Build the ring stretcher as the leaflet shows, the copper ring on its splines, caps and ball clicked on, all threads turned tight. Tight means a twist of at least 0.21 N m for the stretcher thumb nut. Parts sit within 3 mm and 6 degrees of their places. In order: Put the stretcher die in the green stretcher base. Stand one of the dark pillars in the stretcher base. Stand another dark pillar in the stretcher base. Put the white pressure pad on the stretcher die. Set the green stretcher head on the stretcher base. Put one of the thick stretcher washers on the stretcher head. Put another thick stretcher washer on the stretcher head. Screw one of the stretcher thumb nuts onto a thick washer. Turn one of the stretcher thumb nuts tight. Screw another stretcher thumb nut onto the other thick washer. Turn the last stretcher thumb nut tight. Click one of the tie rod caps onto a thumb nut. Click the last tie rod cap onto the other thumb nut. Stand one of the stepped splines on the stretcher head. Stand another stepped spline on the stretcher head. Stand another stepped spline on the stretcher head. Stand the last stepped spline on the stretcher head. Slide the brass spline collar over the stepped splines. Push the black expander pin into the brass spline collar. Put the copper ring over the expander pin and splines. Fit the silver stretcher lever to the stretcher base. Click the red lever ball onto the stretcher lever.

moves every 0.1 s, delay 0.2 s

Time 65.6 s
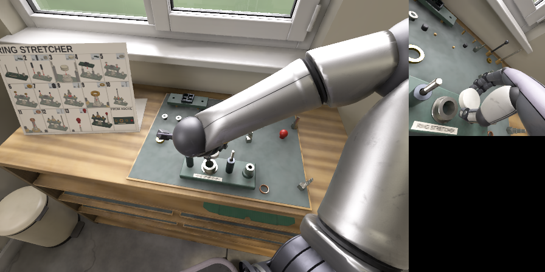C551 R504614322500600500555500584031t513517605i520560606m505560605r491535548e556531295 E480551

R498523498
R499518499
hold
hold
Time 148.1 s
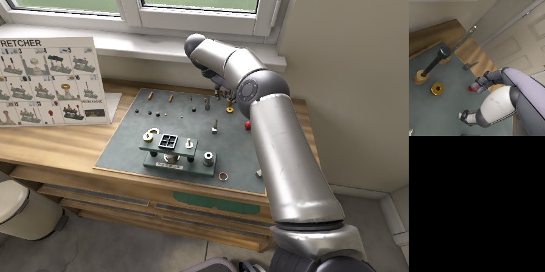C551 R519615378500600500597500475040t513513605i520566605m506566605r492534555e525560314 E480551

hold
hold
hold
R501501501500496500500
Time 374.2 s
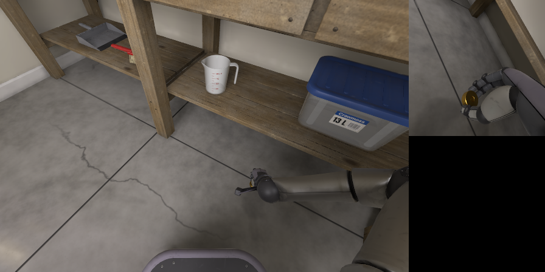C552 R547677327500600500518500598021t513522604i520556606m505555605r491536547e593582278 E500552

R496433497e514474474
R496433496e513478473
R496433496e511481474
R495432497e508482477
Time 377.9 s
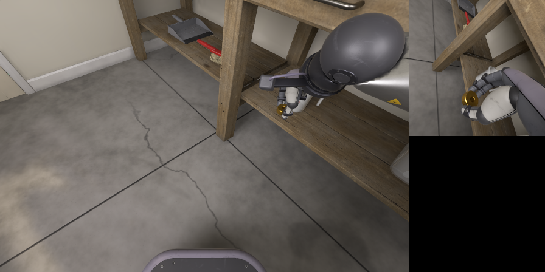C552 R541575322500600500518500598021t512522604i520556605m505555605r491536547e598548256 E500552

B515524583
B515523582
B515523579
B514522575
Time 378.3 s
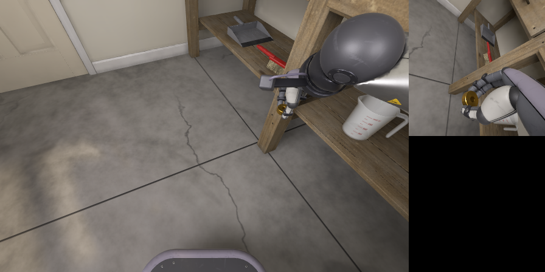C552 R542575322500600500518500598021t512522604i520556605m505555605r491536547e598548256 E500552

B513520570
B512518564
B511517558
Rt502511497 B510515551
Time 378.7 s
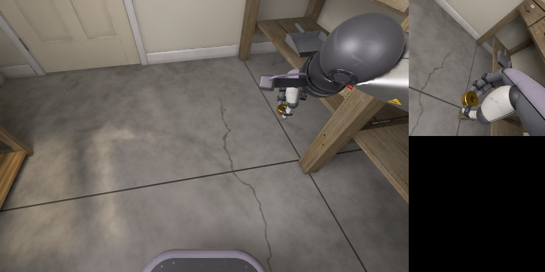C552 R542575322500600500518500598021t512522604i520556605m505555605r491536547e598548256 E500552

B509512542
B507509533
B505507524
B503504515
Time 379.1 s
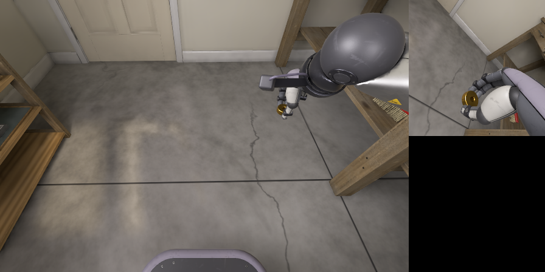C552 R542575322500600500518500598021t512522604i520556605m505555605r491536547e598548256 E500552

hold
hold
hold
hold
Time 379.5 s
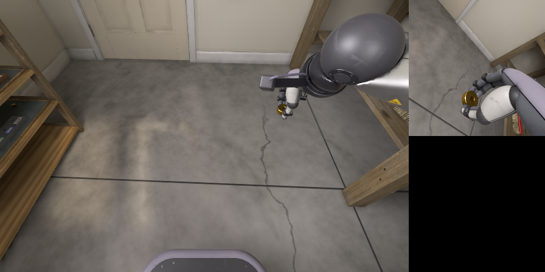C552 R542575322500600500518500598021t513522604i520556605m505555605r491536547e598548256 E500552

hold
R499498500
R499496500e500497500
R500492500e500493500
R500488500e500489500
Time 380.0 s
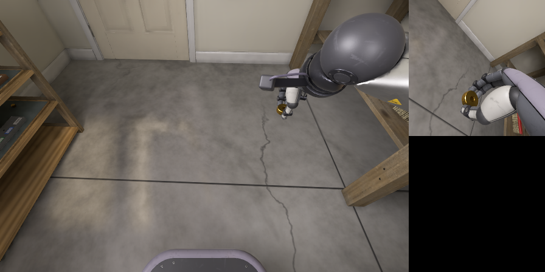C552 R542575322500600500518500598021t513522604i520556605m505555605r491536547e598548256 E500552

R500484500e501484500
R499480500e500480500
R499475500e500476500
R499471499e500473500
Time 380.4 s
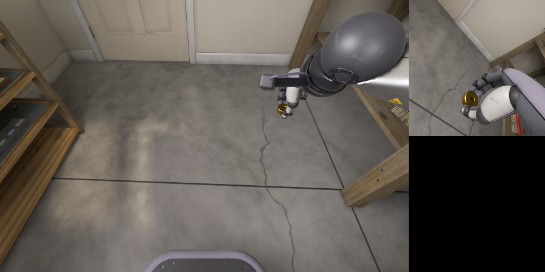C552 R542575322500600500518500598021t513522604i520556605m505555605r491536547e598549256 E500552

R499467499e499470500
R499465500e499469500
R499467500e499470500
R499469500e500471500
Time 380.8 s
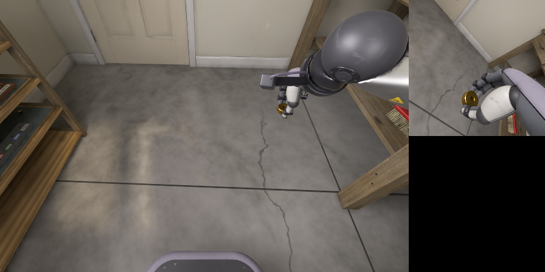C552 R542574322500600500518500598021t513522604i520556605m505555605r491536547e598549256 E500552

R499470500e500471500
R499470500e500471500
R500470500e500471499
R500471500e500472499
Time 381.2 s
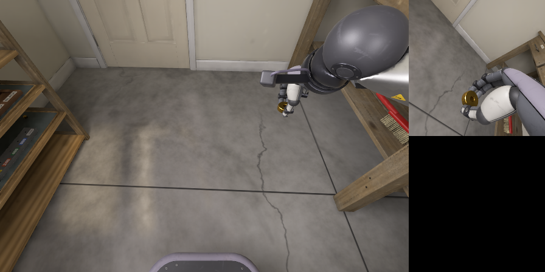C552 R542573322500600500518500598021t513522604i520556605m505555605r491536547e597549256 E500552

R499473500e500473500
R499472500e500473500
R499472500e500473500
R499472500e500473500
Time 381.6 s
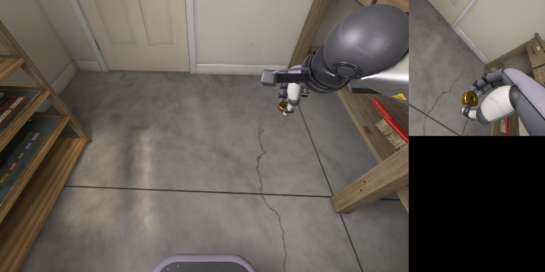C552 R542573322500600500518500598021t513522604i520556605m505555605r491536547e597549256 E500552

R499472499e500473500
R499472499e501473500
R499471499e500471500
R499471500e500471500
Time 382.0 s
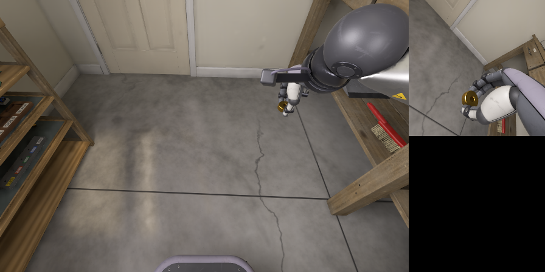C552 R542573322500600500518500598021t513522604i520556605m505555605r491536547e597549256 E500552

R499471500t500511497e500471500
R499469500e500471500
R500470500e500471500
R500470500e500471500
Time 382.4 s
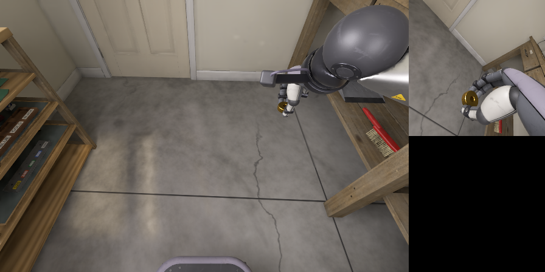C552 R542573322500600500518500598021t512522604i520556605m505555605r491536547e597549256 E500552

R499470500e500471500
R499471500e500471500
R499470500e500471500
R499471500e500471500
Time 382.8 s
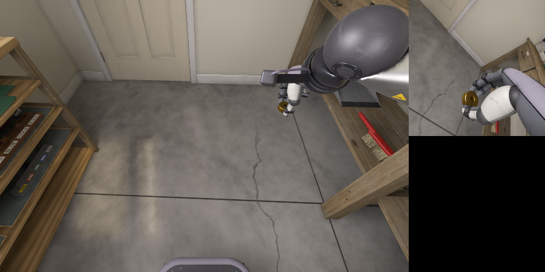C552 R542573322500600500518500598021t512522604i520556605m505555605r491536547e597549256 E500552

R499470500e500471500
R499471500e500472500
R499471499e500472500
R499471499e500472500
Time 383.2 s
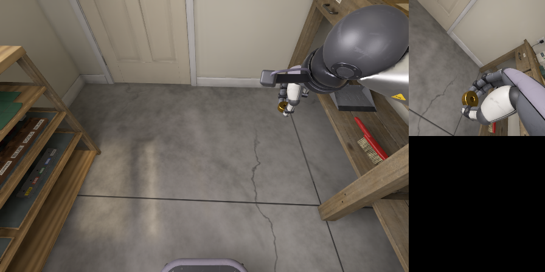C552 R542573323500600500518500598021t512522604i520556605m505555605r491536547e597549256 E500552

R499471499e500472500
R499471500e500472500
R499471500e500472500
R499471500e500472500
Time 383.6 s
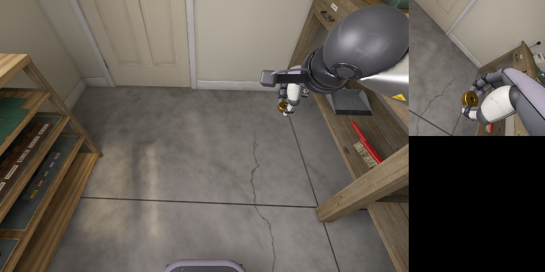C552 R542573322500600500518500598021t512522604i520556605m505555605r491536547e597549256 E500552

R499471500e500472500
R499471500e500472500
R499472500e500472500
R499471500t502511498i499493498e500472500
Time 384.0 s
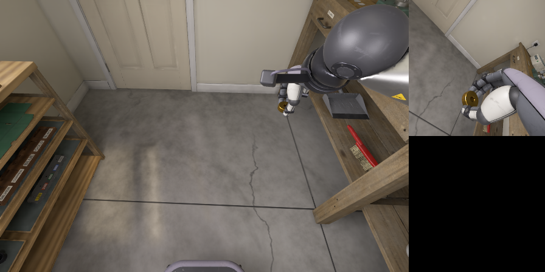C552 R542573322500600500518500598021t512522604i520556605m505555605r491536547e597549256 E500552

R499472500e500472500
R499474499e501473500
R499478499e502475500
R499482499e502480500
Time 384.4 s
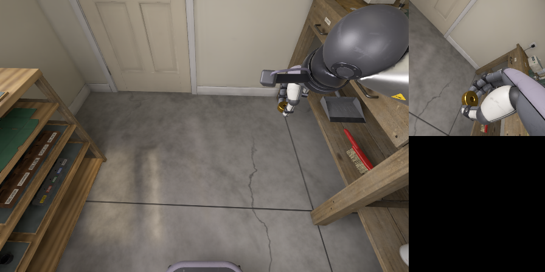C552 R542573322500600500518500598021t513521605i520555605m505555605r491536547e597548256 E500552

R499487500e501486500
R499492500e500491499
Re500496499
hold
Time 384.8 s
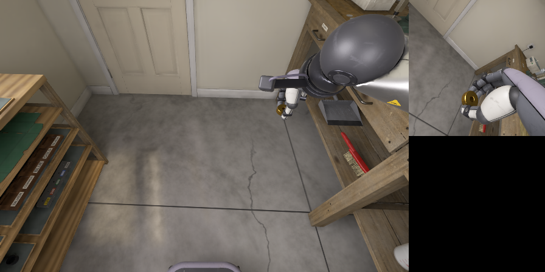C552 R542575322500600500518500598021t513521605i520555605m505555605r491536547e598549256 E500552

hold
hold
B502499503
B505496508
B508493513
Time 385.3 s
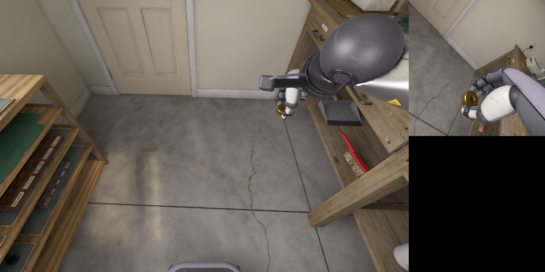C552 R542575322500600500518500598021t513521605i520555605m505555605r491536547e598548256 E500552

B511491518
B515488524
B518486529
B521483534
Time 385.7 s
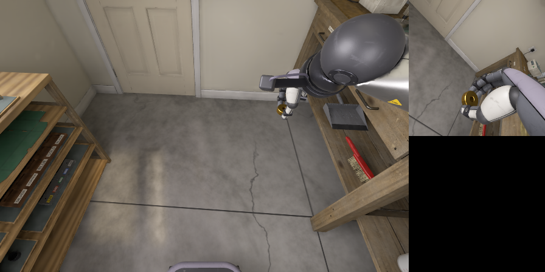C552 R542575323500600500518500598021t513521605i520555605m505555605r491536547e598549258 E500552

B525481539
B528478544
B531477549
B534475554
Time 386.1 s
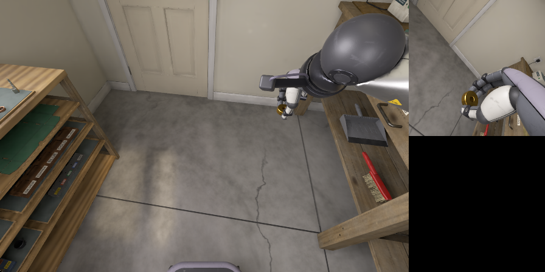C552 R542575323500600500518500598021t513521605i520555605m505555605r491536547e598549256 E500552

B536473558
Rt500511497 B539470562
B542469566
B544468569
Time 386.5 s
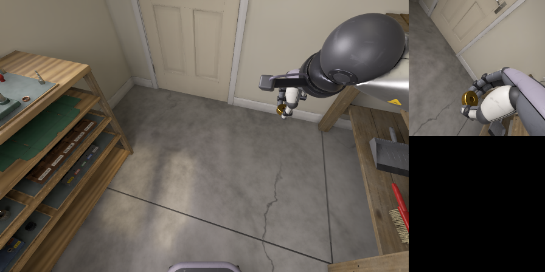C552 R542575322500600500518500598021t513521605i520555605m505555605r491536547e598548256 E500552

B546466572
B548465575
B551464578
B552463581
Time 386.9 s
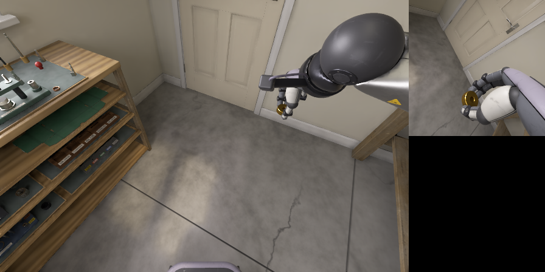C552 R542575322500600500518500598021t512521604i520555605m505555605r491536547e598548256 E500552

B553462583
B554461585
B556461586
B557460587
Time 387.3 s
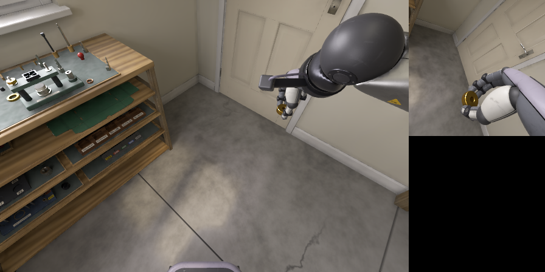C552 R541575322500600500518500598021t512521604i520555605m505555605r491536547e597548256 E500552

B557460588
B557460589
B557460588
B557460588
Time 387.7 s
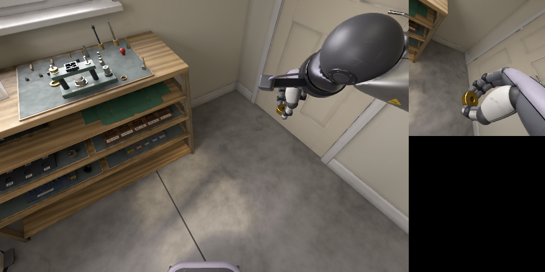C552 R541575322500600500518500598021t512521604i520555605m505555605r491536547e597548256 E500552

B556460587
B556460587
B555461585
B554462584
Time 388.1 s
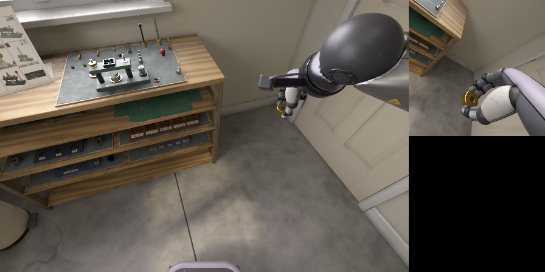C552 R541575322500600500518500598021t512521604i520555605m505555605r491536547e597548256 E500552

B552463582
B551463580
B549464577
B547466574
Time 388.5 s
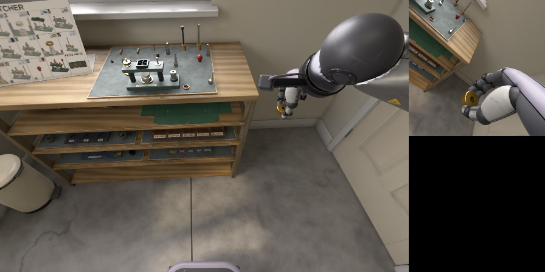C552 R541575322500600500518500598021t512521604i520555605m505555605r491536547e597548256 E500552

B545467570
B543468567
B541470564
B538472560
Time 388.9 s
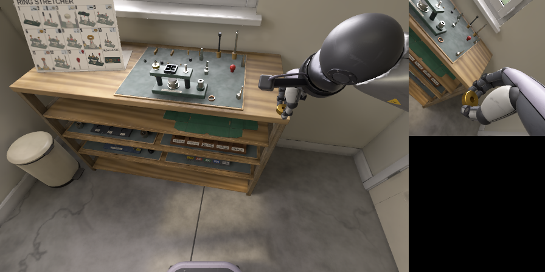C552 R541575322500600500518500598021t512521604i520555605m505555605r491536547e597548256 E500552

B535474555
B532476551
B529478546
B526480542
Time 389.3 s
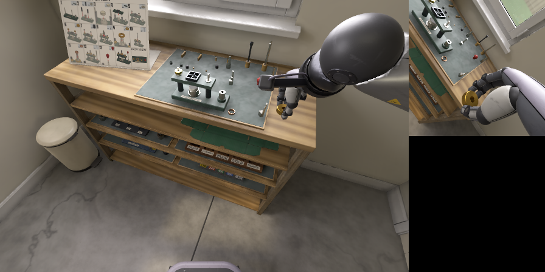C552 R541575322500600500518500598021t512521604i520555605m505555605r491536547e597548256 E500552

B523482537
Rt502511497 B519484532
B516487526
B513490521
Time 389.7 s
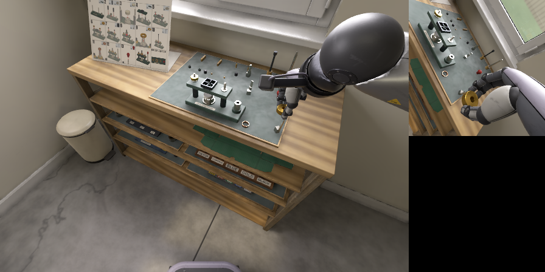C552 R541575322500600500518500598021t512521604i520555605m505555605r491536547e597548256 E500552

B510492515
B506495510
hold
hold
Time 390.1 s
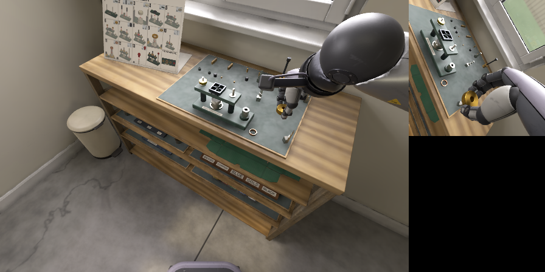C552 R541575322500600500518500598021t513521604i520555605m505555605r491536547e598548256 E500552

hold
hold
hold
hold
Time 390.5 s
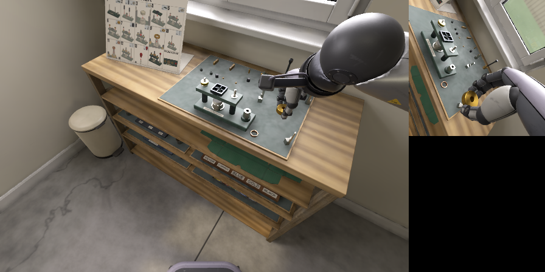C552 R542575322500600500518500598021t513521604i520555605m505555605r491536547e598548256 E500552

hold
hold
B506501499
B518502498
B532503496
